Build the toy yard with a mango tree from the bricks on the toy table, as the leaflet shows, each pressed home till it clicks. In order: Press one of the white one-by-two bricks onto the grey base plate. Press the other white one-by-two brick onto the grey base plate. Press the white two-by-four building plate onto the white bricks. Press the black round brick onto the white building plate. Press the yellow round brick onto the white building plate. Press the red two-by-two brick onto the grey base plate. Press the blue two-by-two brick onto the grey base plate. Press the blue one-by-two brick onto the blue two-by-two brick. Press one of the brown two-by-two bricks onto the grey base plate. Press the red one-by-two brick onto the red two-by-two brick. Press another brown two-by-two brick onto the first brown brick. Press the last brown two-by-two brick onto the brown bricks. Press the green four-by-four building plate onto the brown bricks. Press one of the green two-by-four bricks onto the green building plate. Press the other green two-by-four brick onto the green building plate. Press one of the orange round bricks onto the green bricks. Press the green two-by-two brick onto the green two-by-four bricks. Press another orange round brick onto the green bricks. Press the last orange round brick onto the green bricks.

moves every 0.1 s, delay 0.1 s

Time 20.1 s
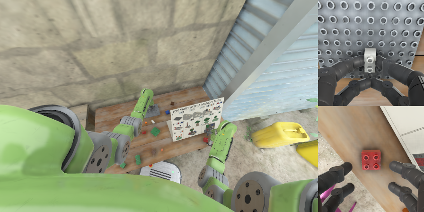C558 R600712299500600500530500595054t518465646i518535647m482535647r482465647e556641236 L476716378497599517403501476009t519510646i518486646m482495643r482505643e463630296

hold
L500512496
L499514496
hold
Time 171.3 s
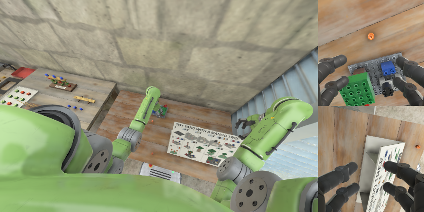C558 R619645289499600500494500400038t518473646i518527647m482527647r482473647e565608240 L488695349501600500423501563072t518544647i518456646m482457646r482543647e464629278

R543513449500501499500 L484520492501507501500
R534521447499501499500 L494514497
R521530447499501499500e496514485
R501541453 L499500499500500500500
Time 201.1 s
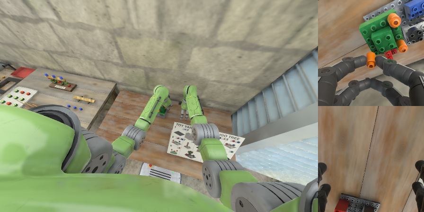C558 R551697355500600500497500400126t519426647i518574646m482574647r482426646e550617279 L518688363523595520435500576008t519512646i518487646m482495643r482505642e468629279

L502511503i499537477
L500507498i499537477
Li499537477
L500500498i499537477
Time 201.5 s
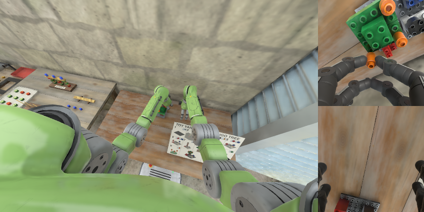C558 R551696355500600500497500400126t519426647i518574646m482574647r482426646e550617279 L519692366524595521438498578008t519512646i518487646m482495643r482505642e470629283

Li499537477
Li499537477
L499502497i499537477
L497504496
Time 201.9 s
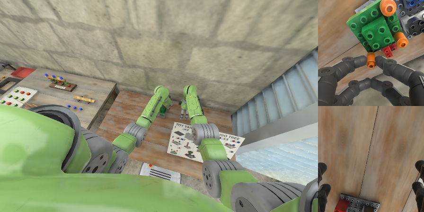C558 R551697355500600500497500400126t519426647i518574646m482574647r482426646e550617279 L519692366524595522438498578008t519512646i518487646m482495643r482505642e470629283

L497503497
hold
hold
hold
L500501499
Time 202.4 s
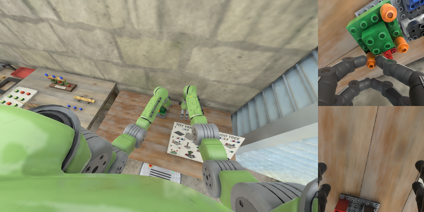C558 R551696355500600500497500400126t519426647i518574646m482574647r482426646e550617279 L518693365524595522438498578008t519512646i518487646m482495643r482505642e469630282

L500502499
L500502499
L500502499
hold
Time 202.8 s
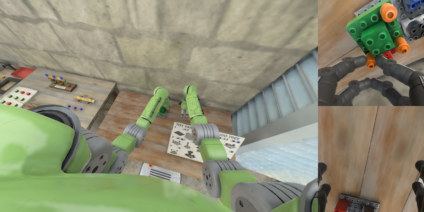C558 R551696355500600500497500400126t519426647i518574646m482574647r482426646e550617279 L518694366524595522438498578008t519512645i518487646m482495643r482505642e469630282

hold
L500504499
L500505498
L499504498
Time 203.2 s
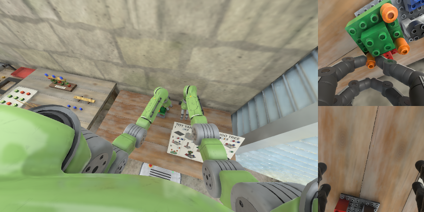C558 R551697355500600500497500400126t519426647i518574646m482574647r482426646e550617279 L518695366524595522438498578008t519512645i518487646m482495643r482505642e470630282

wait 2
L500501499t500486494i499520491m500515493r500486493
L500500499t501500500i500501500m500501500r500499500
Lt500501500i500499500m500499500r500501500
Lt500501500i500499500m500499500r500501500
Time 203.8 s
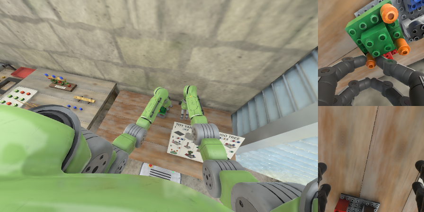C558 R551697355500600500497500400126t519426647i518574646m482574647r482426646e550617279 L518695366524595522438498578011t519513646i518486646m482494644r482506643e470630282

Lt500502499i500499499m500499499r500501499
Lt500502500i500498500m500498500r500502500
Lt500504500i500496500m500497500r500503500
Lt500503500i500497500
L500497499m500494501r500506501
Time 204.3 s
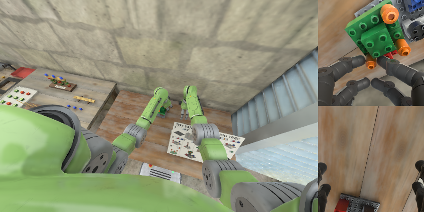C558 R551696355500600500497500400126t519426647i518574646m482574647r482426646e550617279 L518695365524595521438498578017t519516646i518483646m482491643r482508643e469630282

L499485500t499507500i500493500m500487502r500513502
L498471501499502501500t499513501i500488501m500481503r500519503
L496457503498508506500t499517501i500483500m500478502r500522502
L494446507497514510500t500518500i500481500m500478501r500522501
